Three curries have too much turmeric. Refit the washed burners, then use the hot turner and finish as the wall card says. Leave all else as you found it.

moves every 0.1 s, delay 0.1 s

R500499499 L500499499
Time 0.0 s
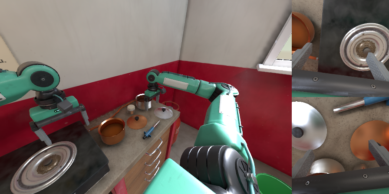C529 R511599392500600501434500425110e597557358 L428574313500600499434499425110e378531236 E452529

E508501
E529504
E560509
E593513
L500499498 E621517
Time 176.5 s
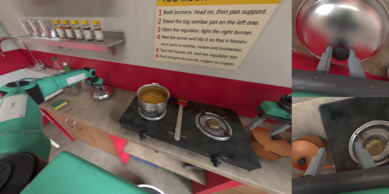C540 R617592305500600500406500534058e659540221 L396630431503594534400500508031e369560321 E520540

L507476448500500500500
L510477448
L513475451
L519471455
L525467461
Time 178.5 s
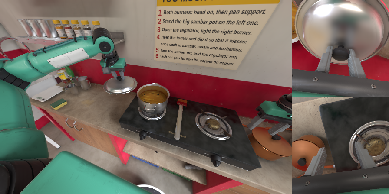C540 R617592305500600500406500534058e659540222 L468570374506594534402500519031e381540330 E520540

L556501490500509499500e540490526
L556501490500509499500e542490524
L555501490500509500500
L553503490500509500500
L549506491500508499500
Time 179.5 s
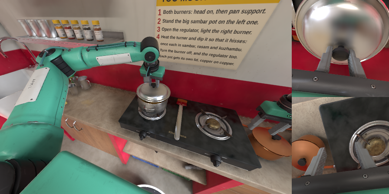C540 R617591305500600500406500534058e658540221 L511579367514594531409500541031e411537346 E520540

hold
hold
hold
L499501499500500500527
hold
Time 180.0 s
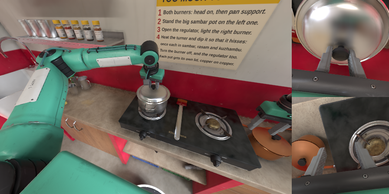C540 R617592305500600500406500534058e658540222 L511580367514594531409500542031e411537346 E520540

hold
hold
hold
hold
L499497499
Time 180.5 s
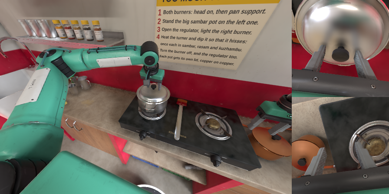C540 R617592305500600500406500534058e658540221 L511580367514594531409500542058e411538346 E520540

L498489497
L495480492
L490470485
L484464477
L476472469
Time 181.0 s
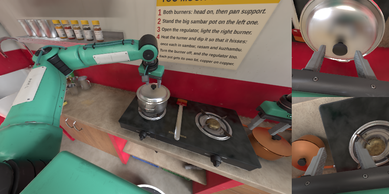C540 R617592305500600500406500534058e658540221 L508571363514594531409500542058e408533344 E520540

L469485463e474494487
L465495461e469497485
L464499460e468500484
L465500461
L467501463
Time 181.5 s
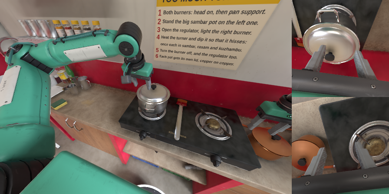C540 R617592305500600500406500534058e658540222 L492565343514594531409500542058e393531336 E520540

L474500471
L483500480
L492500490
hold
L499500499
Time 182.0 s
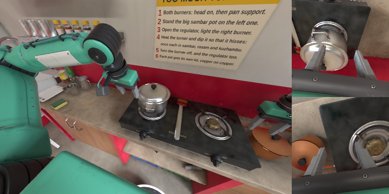C540 R617592305500600500406500534058e659540222 L483565332514594531409500542058e386532331 E520540

hold
hold
hold
hold
L499500499
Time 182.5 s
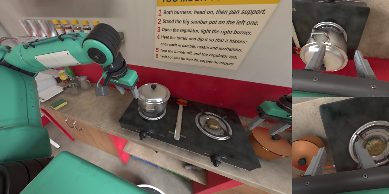C540 R617592305500600500406500534058e658540222 L483565332514594531409500542058e386533331 E520540

hold
hold
L499499499
hold
hold
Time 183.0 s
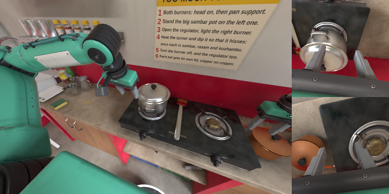C540 R617592305500600500406500534058e658540222 L482565332514594531409500542058e386533331 E520540

L499499499
hold
hold
hold
hold
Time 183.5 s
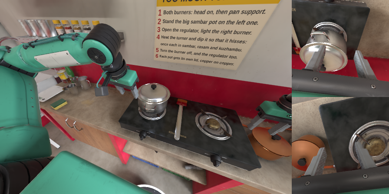C540 R617592305500600500406500534058e658540222 L482565332514594531409500542058e385533331 E520540

hold
hold
hold
hold
hold
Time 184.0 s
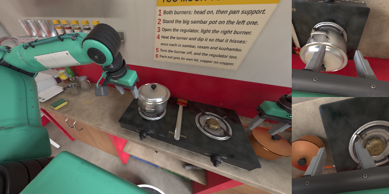C540 R617592305500600500406500534058e658540222 L482565332514594531409500542058e385533331 E520540

hold
hold
hold
hold
hold
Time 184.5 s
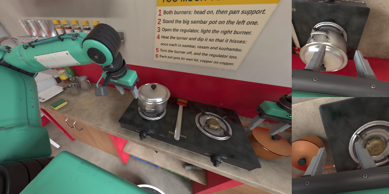C540 R617592305500600500406500534058e658540222 L482565332514594531409500542058e385533331 E520540

done
